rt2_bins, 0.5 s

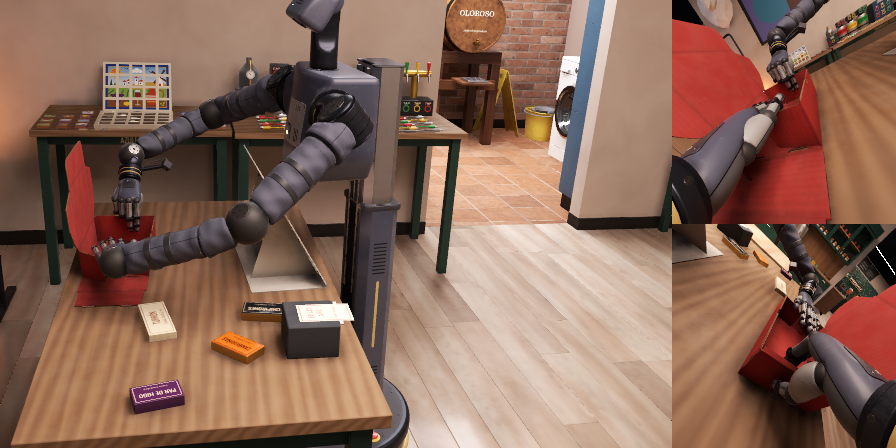R 515 -194 48, 5 22 -98, 19 96 22, 5, tips 15 29 124, 22 49 124, 5 48 125, -10 44 56, -22 42 51. L 561 29 7, -14 -49 -86, -11 87 -48, 28, tips 56 -104 74, 27 -140 101, 5 -154 102, -17 -145 98, -40 -123 82. Base. Camera 678 1772 790, -34 -87 -35, -94 34 5

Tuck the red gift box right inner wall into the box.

0 128 127 114 132 127 127 255 128 128 128 128 130 129 128 130 129 128 128 127 128 128 128 128 129 128 128 127 128 174 127 128 128 128 125 125 128 128 128 128 128 128 128 127 128 128 128 128
